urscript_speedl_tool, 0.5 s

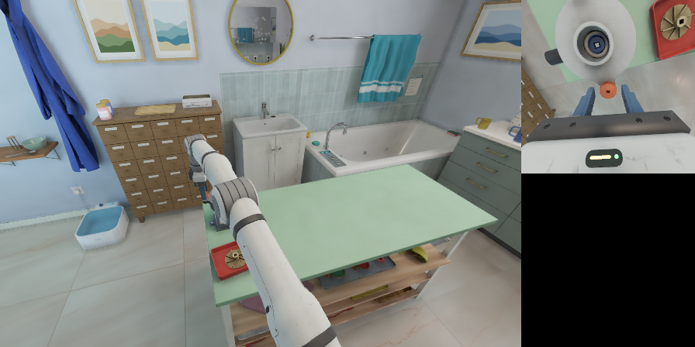R -236 589 739, 0 100 0, 13 0 -99, 47. Camera 1598, 0 55 83, 100 0 0

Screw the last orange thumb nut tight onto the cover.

speedl(in_tool([0.012, 0.036, -0.112, 0.24, -0.09, 0.00]), a=5)
rq_move(146)
